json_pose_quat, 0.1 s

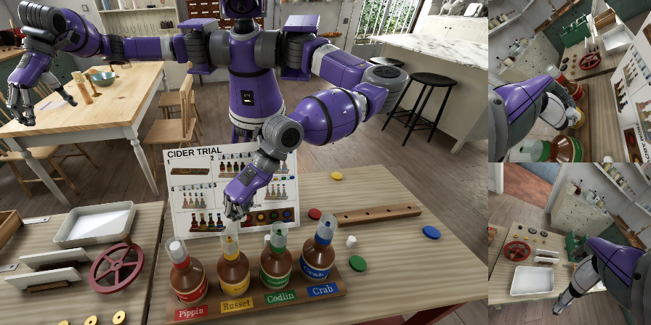R 516 -395 409, 0 0 -100, 100 -6 0, 96, tips 15 -12 123, 21 106 124, 4 106 125, -13 107 122. L 542 134 209, 0 0 -100, -79 61 0, 14, tips 15 -31 124, 24 -60 125, 7 -61 125, -10 -42 56. Base. Camera 871 262 643, -74 -26 -62, -30 95 -4
{"right": {"position": [0.516, -0.395, 0.409], "rotation": [0.000, 0.727, 0.687, -0.002], "gripper": 0.096, "thumb": [0.015, -0.012, 0.123], "index": [0.021, 0.106, 0.124], "middle": [0.004, 0.106, 0.125], "ring": [-0.013, 0.107, 0.122]}, "left": {"position": [0.542, 0.134, 0.209], "rotation": [0.002, -0.440, 0.898, 0.001], "gripper": 0.014, "thumb": [0.015, -0.031, 0.124], "index": [0.024, -0.060, 0.125], "middle": [0.007, -0.061, 0.125], "ring": [-0.010, -0.042, 0.056]}, "base": [0.000, 0.000, 0.000]}

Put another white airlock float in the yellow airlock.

{"right": {"rotation": [0.001, 0.727, 0.687, -0.001]}, "left": {"position": [0.569, 0.136, 0.259], "rotation": [0.001, -0.439, 0.898, 0.002], "gripper": 0.000, "thumb": [0.016, -0.041, 0.121], "index": [0.023, -0.054, 0.124], "middle": [0.006, -0.056, 0.123], "ring": [-0.010, -0.041, 0.056]}}
